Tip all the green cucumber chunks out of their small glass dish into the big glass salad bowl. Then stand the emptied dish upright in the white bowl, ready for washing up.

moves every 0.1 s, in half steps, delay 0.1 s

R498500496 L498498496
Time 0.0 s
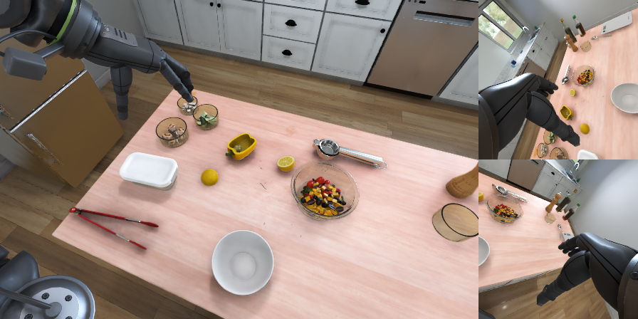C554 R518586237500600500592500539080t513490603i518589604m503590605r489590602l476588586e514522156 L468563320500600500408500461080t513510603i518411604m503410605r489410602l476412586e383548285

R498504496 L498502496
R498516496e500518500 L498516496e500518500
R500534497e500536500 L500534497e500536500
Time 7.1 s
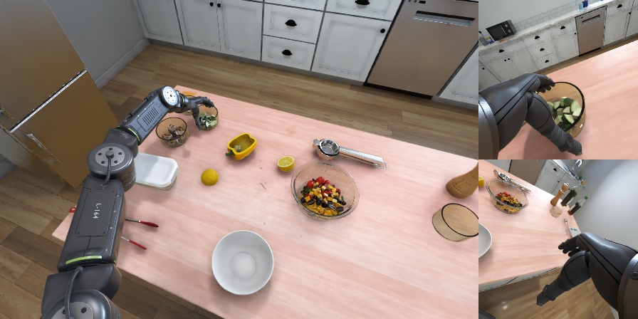C554 R518608237500600500592500539080t513490603i518589604m503590605r489590602l476588586e514544156 L466666417540591491471503404080t513520598i517401598m503400599r490399595l476402578e425616327

Lt500496502i500504503m500504503r500505503l500504504
Li500504503
Li500505503m500505503r500505503l500504504
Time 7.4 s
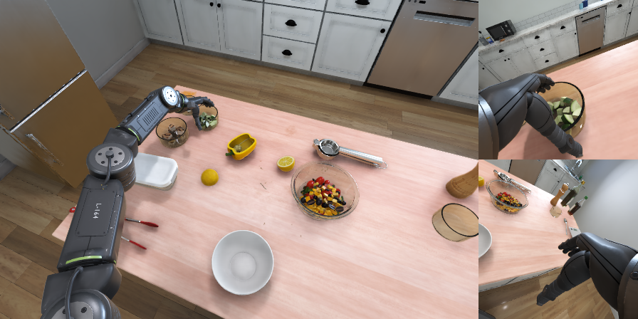C554 R518608237500600500592500539080t513490603i518589604m503590605r489590602l476588586e514544156 L466666417540591491471503404080t513521597i518400598m503400599r490400596l476403578e425616327

Lt500499501i500501500m500505503r500504503l500504503
Lt500503499m500505503r500504503l500506505
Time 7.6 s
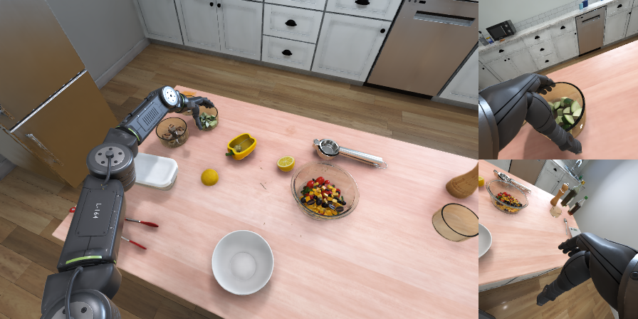C554 R518608237500600500592500539080t513490603i518589604m503590605r489590602l476588586e514544156 L466666417540591491471503404080t513518599i518403600m503403601r490403598l476406581e425616327

Lt500503498r500505503l501507505
Li500499500m500505502r500506502
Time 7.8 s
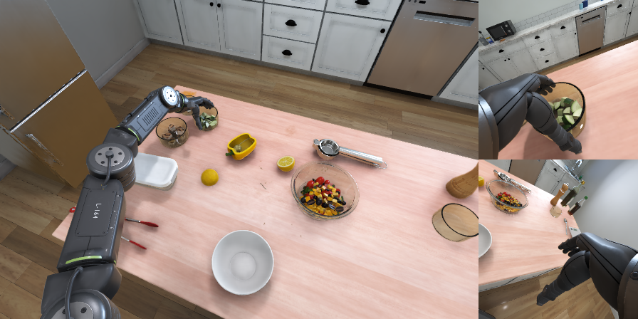C554 R518608237500600500592500539080t513490603i518589604m503590605r489590602l476588586e514544156 L466666417540591491471503404080t512519599i518403599m503406603r490405600l476408583e425616327

Lm500505502r500506501l500504502
Lm500505501r500505501l500503502
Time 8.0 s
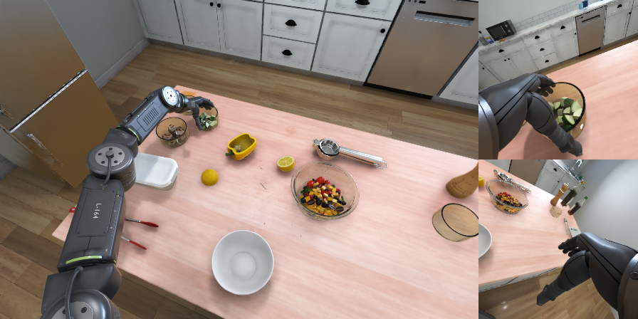C554 R518608237500600500592500539080t513490603i518589604m503590605r489590602l476588586e514544156 L466666417540591491471503404080t513521598i518403599m503408604r490409602l477413586e425616327

Lt500499501i500502501m500499500r500501500l500499499
Lt500486505i500509503m500503500r500499500
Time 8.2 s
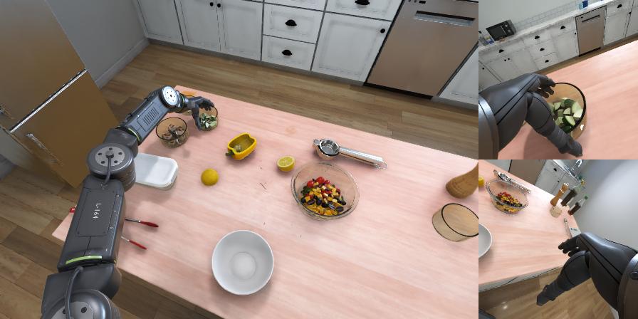C554 R518608237500600500592500539080t513490603i518589604m503590605r489590602l476588586e514544156 L466666417540591491471503404080t513521597i518402599m503411605r490412602l476415587e425616327

Lt501470508i500517505m500508501
Lt502460506i499521505m500513501
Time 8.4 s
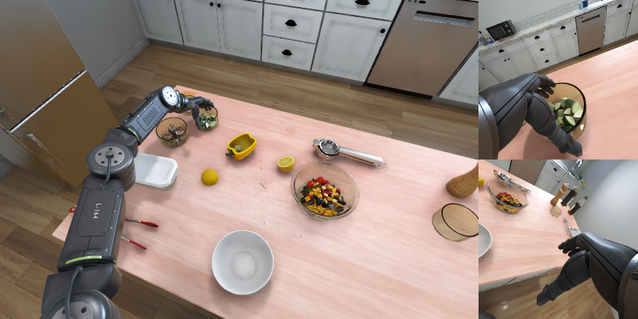C554 R518608237500600500592500539080t513490603i518589604m503590605r489590602l476588586e514544156 L466666417540591491471503404080t513519599i518404600m503410605r490412602l477414587e425616327

Lt501467504i499520505m500515501
Lt500467502i499523505m500520501r500503500l500502501
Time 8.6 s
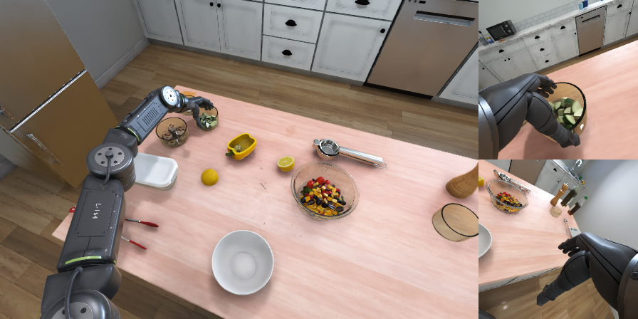C554 R518608237500600500592500539080t513490603i518589604m503590605r489590602l476588586e514544156 L466666417540591491471503404080t513510602i518407601m503410605r490411602l477413586e425616327

hold
Li499524505r500507501
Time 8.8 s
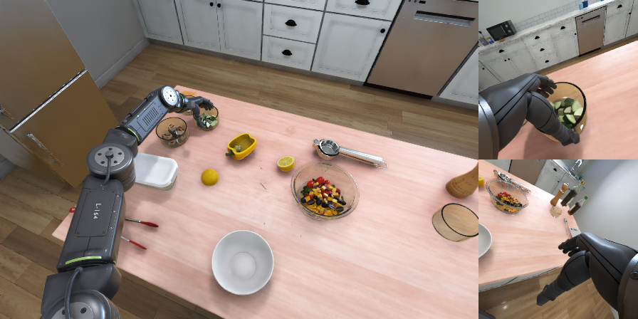C554 R518608237500600500592500539080t513490603i518589604m503590605r489590602l476588586e514544156 L466665417540591491471503404080t514508603i518407601m503410605r490412602l477414586e425616327

Lt499468501m501521500r500507502
hold
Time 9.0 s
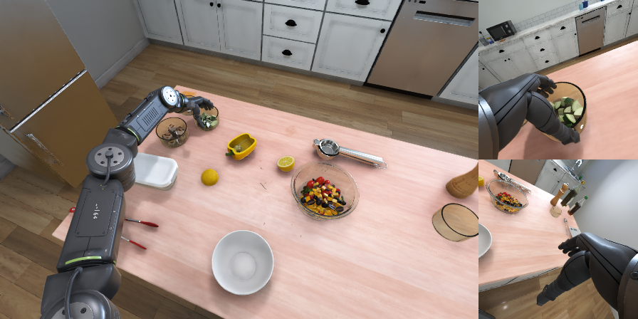C554 R518608237500600500592500539080t513490603i518589604m503590605r489590602l476588586e514544156 L466665417540591491471503404080t514508603i518407601m503410605r489413602l477415587e425616327

Lt497469501
L498498496
L498488496
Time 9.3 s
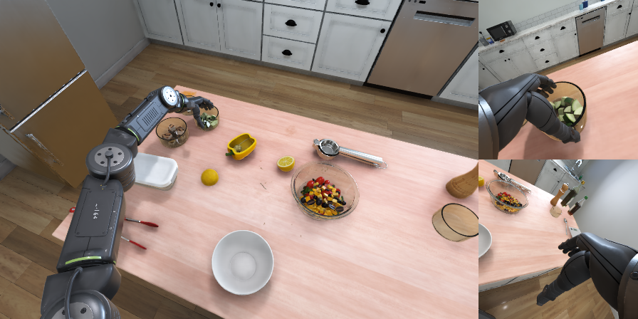C554 R518608237500600500592500539080t513490603i518589604m503590605r489590602l476588586e514544156 L466665417540591491471503404080t515508603i518406601m503409605r489412602l477415587e425616327

L498474496500500500500t496469501i499526506m501523501r501506501
L498444496
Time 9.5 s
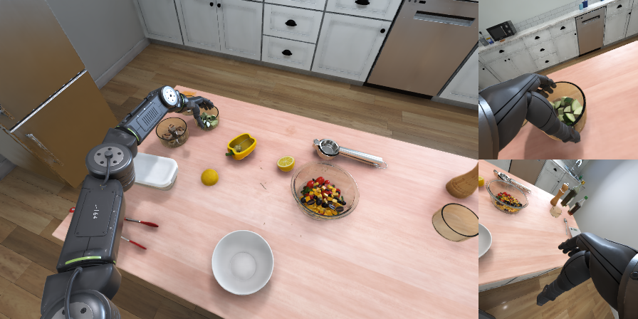C554 R518608237500600500592500539080t513490603i518589604m503590605r489590602l476588586e514544156 L466665417540591491471503404080t515508603i518405600m503408605r489412602l477415587e425616327

L498418496t495470500i499528506r502507502
L498400493
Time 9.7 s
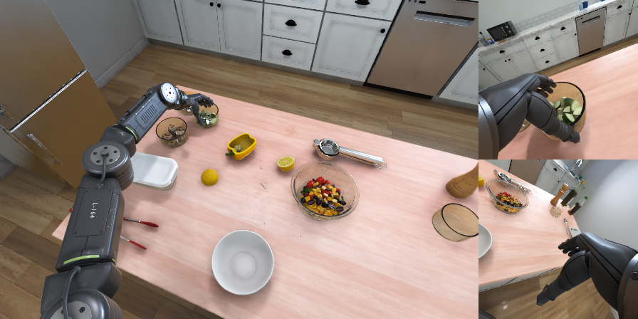C554 R518608238500600500592500539080t513490603i518589604m503590605r489590602l476588586e514544156 L466661417540591491471503404080t514508603i518404600m503408605r489411602l477415587e424615326

L498398493
L498418496
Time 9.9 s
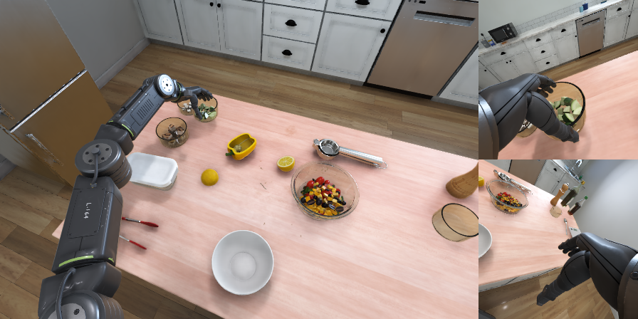C554 R518608237500600500592500539080t513490603i518589604m503590605r489590602l476588586e514544156 L466652417540591491471503404080t513507604i519404600m503407605r489410602l477415587e422613326

L498442496
L498468496t495472500m501525501r502508502
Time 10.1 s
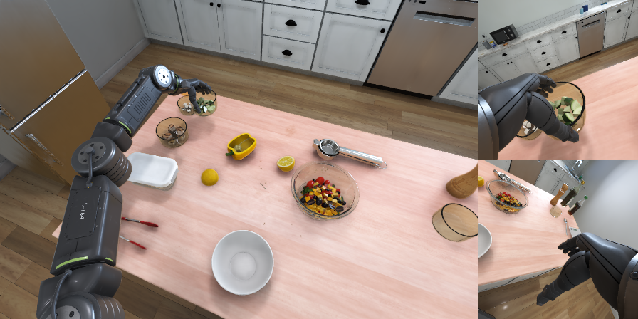C554 R518608237500600500592500539080t513490603i518589604m503590605r489590602l476588586e514544156 L466646417540591491471503404080t513507604i519404600m503407605r489410602l477415587e422611326

hold
hold
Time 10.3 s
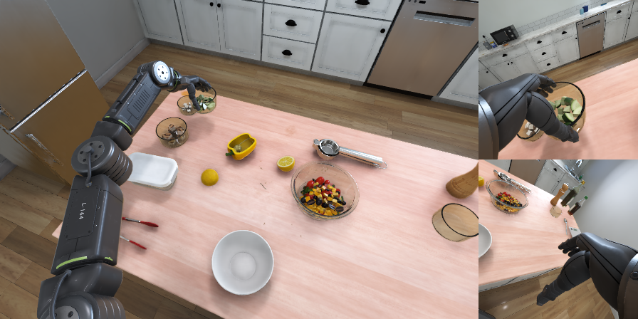C554 R518608238500600500592500539080t513490603i518589604m503590605r489590602l476588586e514544156 L466643417540591491471503404080t512507604i519404600m503407605r489410602l477415587e423610326

L500494494
hold
Lt497473500i497530506m501526501
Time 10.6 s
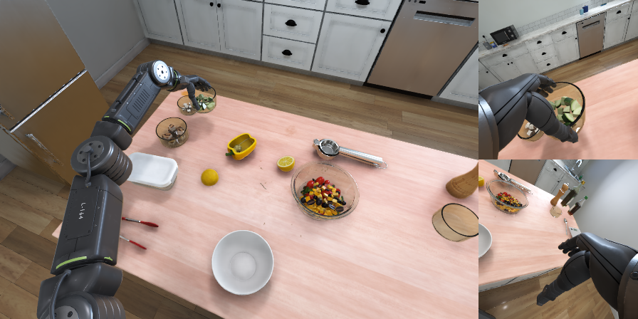C554 R518608237500600500592500539080t513490603i518589604m503590605r489590602l476588586e514544156 L465643417540591491471503404080t512507604i519404600m503407605r489410602l477415587e423610326

L502494491500502500500
L509490487501506501500
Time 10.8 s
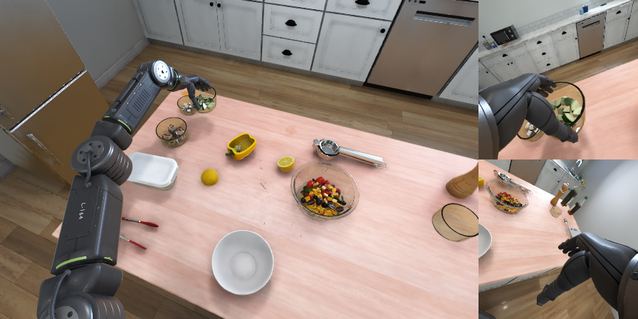C554 R518608237500600500592500539080t513490603i518589604m503590605r489590602l476588586e514544156 L466643417540591491471503404080t512507604i518404600m503407605r489410602l477415587e423610326

L524482474504512504500
L542474457507518504500
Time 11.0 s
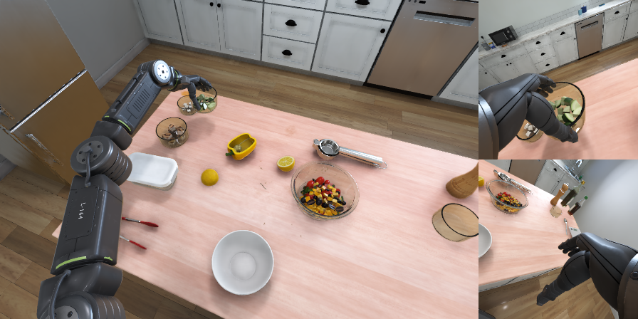C554 R518608238500600500592500539080t513490603i518589604m503590605r489590602l476588586e514544156 L467643416539592490469503405080t512507604i518404600m503407605r489410602l477415587e422610326

L563468438510526507500t498473501i498531506r503509502
L580468422512534508500
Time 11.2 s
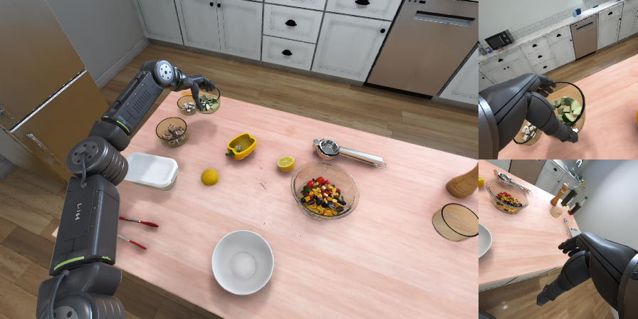C554 R518608238500600500592500539080t513490603i518589604m503590605r489590602l476588586e514544156 L471641413537592490464505407080t512507604i518404600m503407605r489410602l477415587e420610326

L594472410512540511500
L601480405513542512500
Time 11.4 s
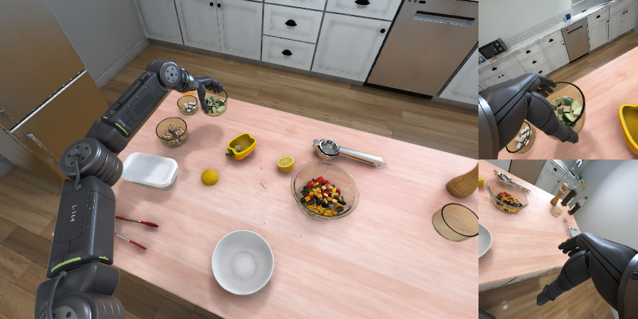C554 R518608237500600500592500539080t513490603i518589604m503590605r489590602l476588586e514544156 L477638406533594490455507411080t512507603i518404600m503407605r489410602l477415587e417610325

L605488404513544512500
L605494404513544512500
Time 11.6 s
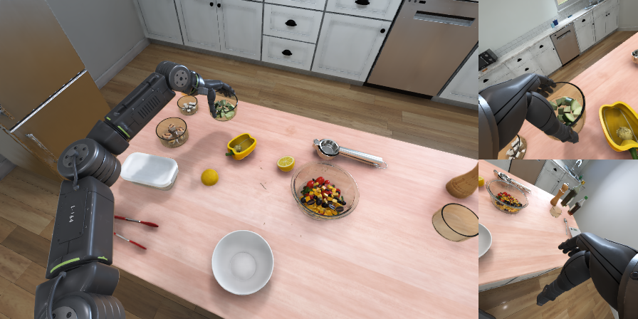C554 R518608237500600500592500539080t513490603i518589604m503590605r489590602l476588586e514544156 L486637399528595490444508418080t512507603i518404600m503407605r489410602l477415587e416610325

L606496402513544512500
L606496402513544512500
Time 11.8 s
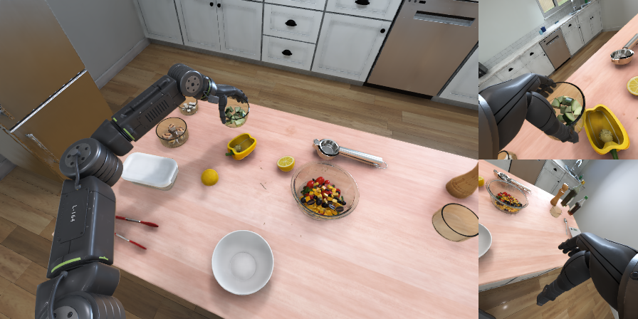C554 R518608237500600500592500539080t513490603i518589604m503590605r489590602l476588586e514544156 L495637391524597491433509426080t512507603i518405600m503407605r489410602l477415587e417610325

L606494402513544512500t499472501i497531506m502526501
L604494402513546512500
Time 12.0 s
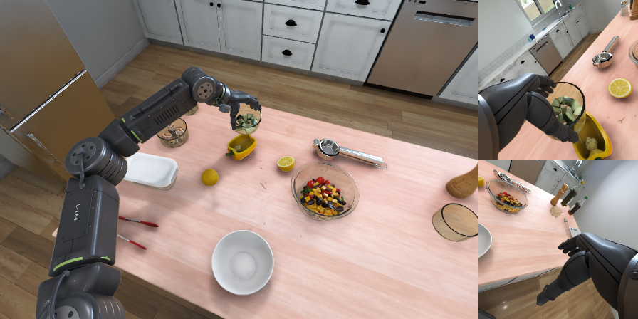C554 R518608237500600500592500539080t513490603i518589604m503590605r489590602l476588586e514544156 L504637383519598492424509435080t512507604i518405600m503407605r489410602l477415587e420610326

Re500500503 L604494402513546512500e560488509
L604496402513544512500
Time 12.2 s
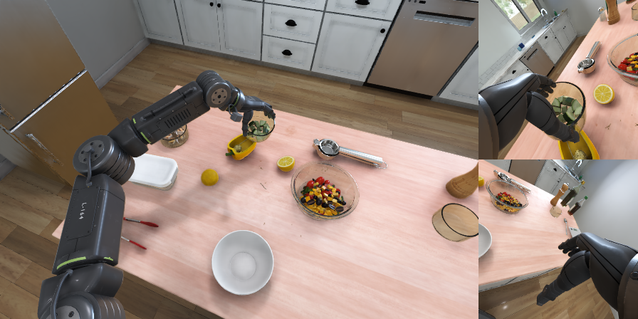C554 R518608237500600500592500539080t513490603i518589604m503590605r489590602l476588586e514544156 L513637376514599494416508446080t514507604i518405600m503408605r489411602l477415587e424610327

L605494404515544511500
L604494402515544511500
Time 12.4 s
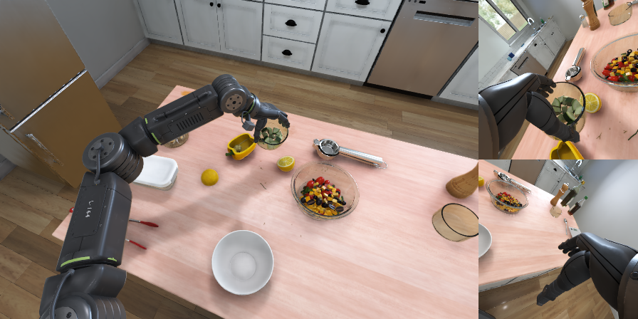C554 R518608237500600500592500539080t513490603i518589604m503590605r489590602l476588586e514544156 L522637368510599496409507458080t514507604i518405600m503408605r489411602l477415587e429609327

L601496405516542512500
L594496413517540511500
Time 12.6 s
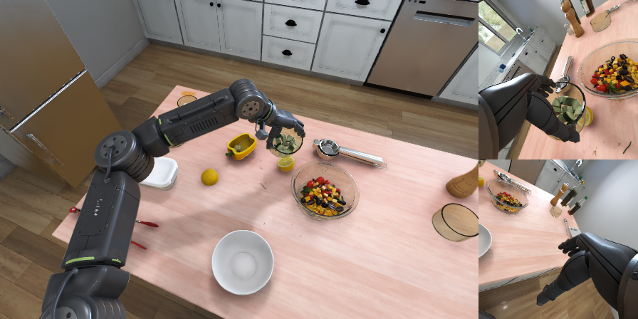C554 R518608237500600500592500539080t513490603i518589604m503590605r489590602l476588586e514544156 L531637360506600499405505470080t514508604i518405600m503408605r489411602l477415587e435608328

L583498424523534510500e578488493
L570498439529530510500e566484490
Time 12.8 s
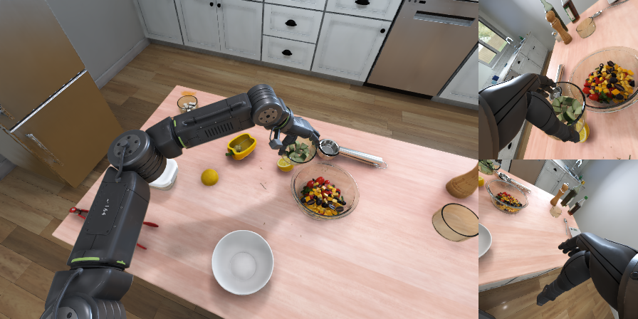C554 R518608237500600500592500539080t513490603i518589604m503590605r489590602l476588586e514544156 L539637353502600504402503482080t514508604i518405600m503408605r489411602l477415587e443607327

L555500453534524507500
L542500466538520506500t496471501
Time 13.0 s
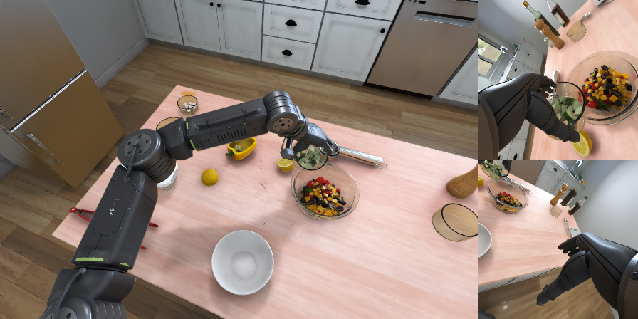C554 R518608237500600500592500539080t513490603i518589604m503590605r489590602l476588586e514544156 L545637349500599513400501491080t514508604i518405600m503408605r490411602l477415587e448606327

L536504473543518504500
L530508476545516504500
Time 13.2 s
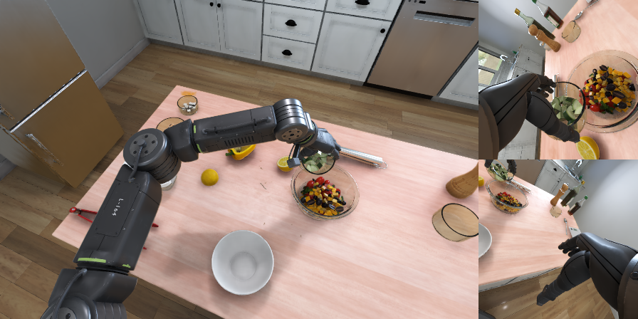C554 R518608237500600500592500539080t513490603i518589604m503590605r489590602l476588586e514544156 L548637347499597524400500496080t514508604i518405600m503408605r490411602l477415587e452605326

L527514476545516501500
L526518475545516501500
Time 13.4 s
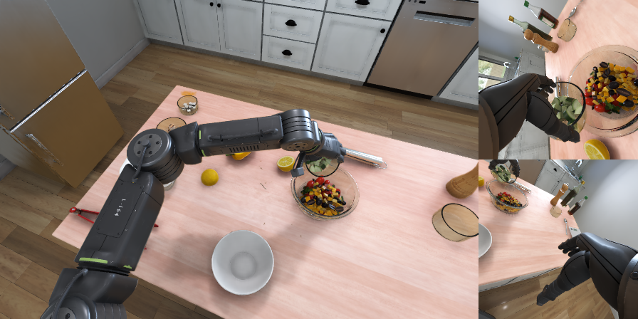C554 R518608237500600500592500539080t513490603i518589604m503590605r489590602l476588586e514544156 L551638345499593537400499501080t514508604i518405600m503408605r490411602l477415587e454605326

L524522474545516498500
L522524474545516498500
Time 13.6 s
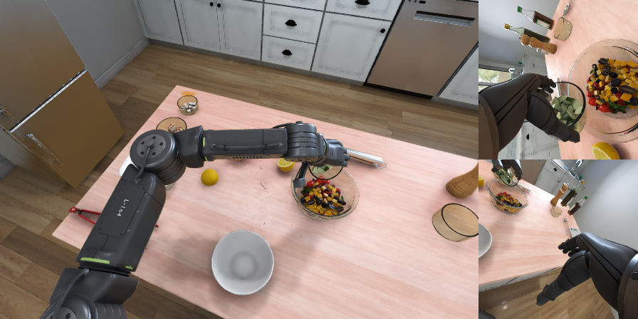C554 R518608237500600500592500539080t513490603i518589604m503590605r489590602l476588586e514544156 L553640344501588548400498506080t514508604i518405600m503408605r490411602l477415587e455605325

L516526474545516498500
L513524474547516497500
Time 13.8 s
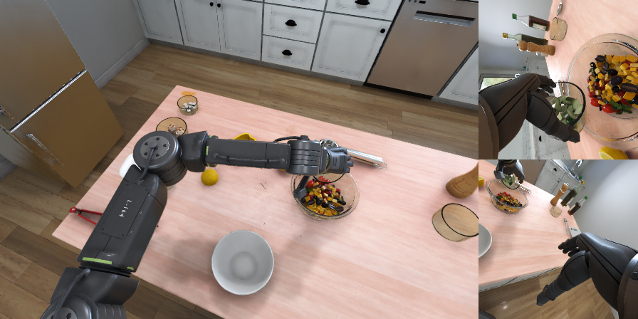C554 R518608237500600500592500539080t513490603i518589604m503590605r489590602l476588586e514544156 L555642343504580560401498510080t514508604i518405600m503408605r490411602l477415587e456606325

L510524474545516495500e510510498
L507522474544514494500
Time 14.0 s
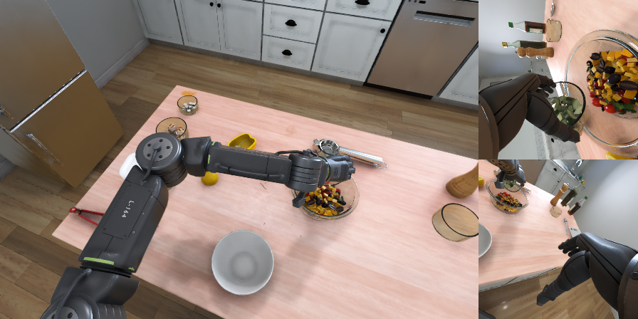C554 R518608237500600500592500539080t513490603i518589604m503590605r489590602l476588586e514544156 L557644341507572569401497514080t514508604i518405600m503408605r490411602l477415587e457607325

L505518477541514494500
L501516479539514496500
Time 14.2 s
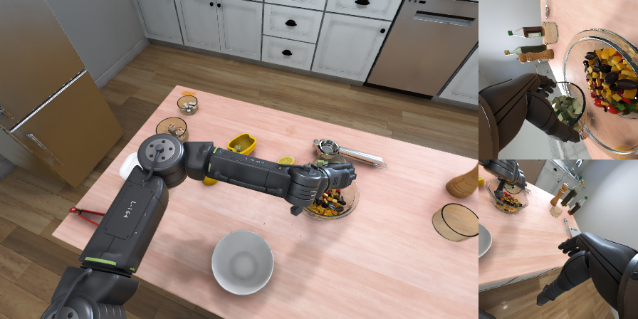C554 R518608237500600500592500539080t513490603i518589604m503590605r489590602l476588586e514544156 L558646340512562578402496518080t514508604i518405600m503408605r490411602l477415587e457608325

L499512480538514494500
L498508482535512494500
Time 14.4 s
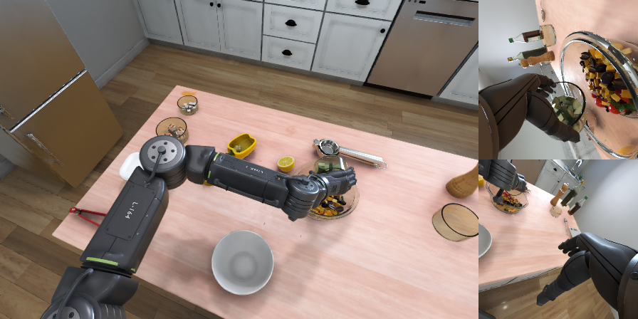C554 R518608237500600500592500539080t513490603i518589604m503590605r489590602l476588586e514544156 L558647338516553584402495521080t514508604i518405600m503408605r490411602l477415587e457609325

L496506483532512492500t495471501i497532506m502525501r503508502
L495504485532512492500
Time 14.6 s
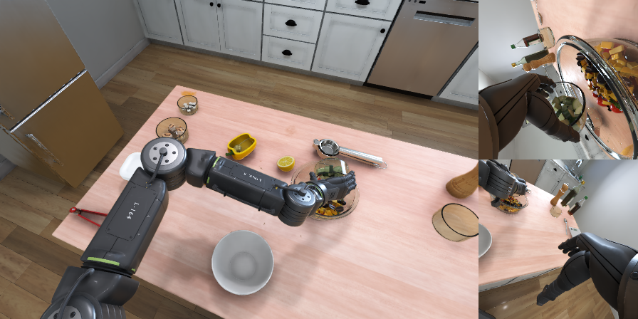C554 R518608237500600500592500539080t513490603i518589604m503590605r489590602l476588586e514544156 L558648337520544588403495524080t514508604i518405600m503408605r490411602l477415587e457611325

L494500483532512492500
L494496483532512492500
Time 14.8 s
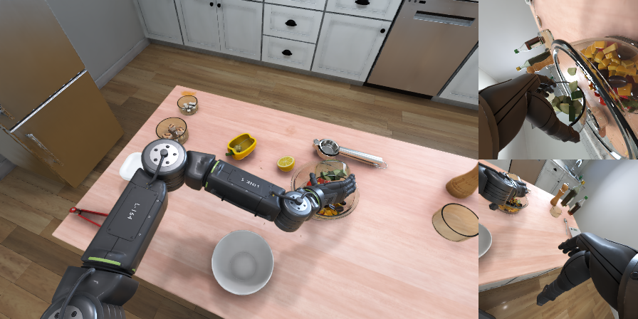C554 R518608237500600500592500539080t513490603i518589604m503590605r489590602l476588586e514544156 L558648336524535591404495527080t514508604i518405600m504408605r490411603l477415587e456612325

L494492483532510492500
L494488486532510492500
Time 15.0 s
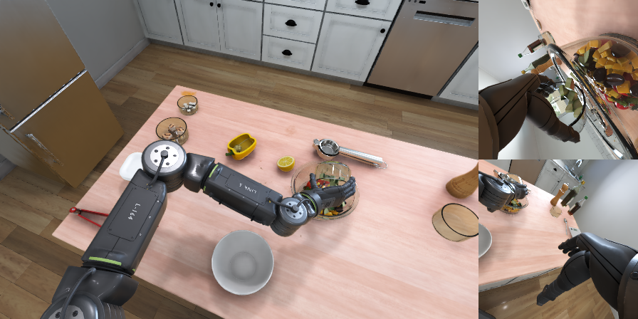C554 R518608237500600500592500539080t513490603i518589604m503590605r489590602l476588586e514544156 L558647335528526593405494530080t514508604i518405600m504408605r490411603l477415587e456614326

L494484486531510490500
L495482487528510490500
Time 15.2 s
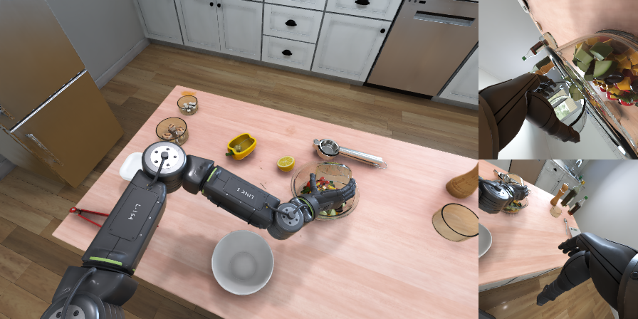C554 R518608237500600500592500539080t513490603i518589604m503590605r489590602l476588586e514544156 L557646334531516594406494532080t514508604i518405600m504408605r490411603l477415587e455615326

L495484487521508492500
L497486492515506495500
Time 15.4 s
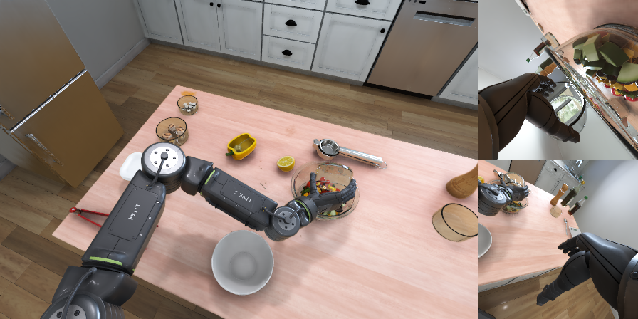C554 R518608237500600500592500539080t513490603i518589604m503590605r489590602l476588586e514544156 L557645333534508594406494535080t514508604i518405600m504408605r490411603l477415587e454616326

hold
hold
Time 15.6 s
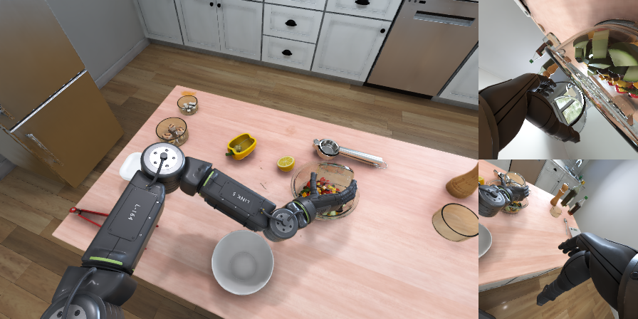C554 R518608237500600500592500539080t513490603i518589604m503590605r489590602l476588586e514544156 L557644333536504593407494536080t514508604i518405600m504408605r490411603l477415587e454616326

hold
L497496497501500499500
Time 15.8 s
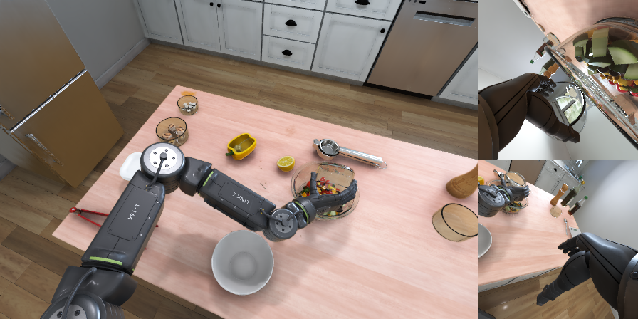C554 R518608237500600500592500539080t513490603i518589604m503590605r489590602l476588586e514544156 L557644333536503593407493536080t514508604i518405600m504408605r490411603l477415587e454616326

hold
hold
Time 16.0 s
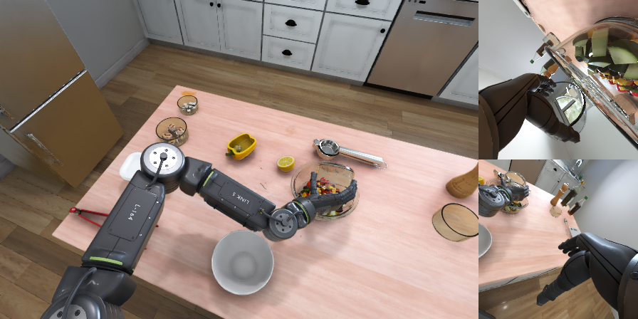C554 R518608237500600500592500539080t513490603i518589604m503590605r489590602l476588586e514544156 L557643333536503593407494536080t514508604i518405600m504408605r490411603l477415587e453616326

hold
hold
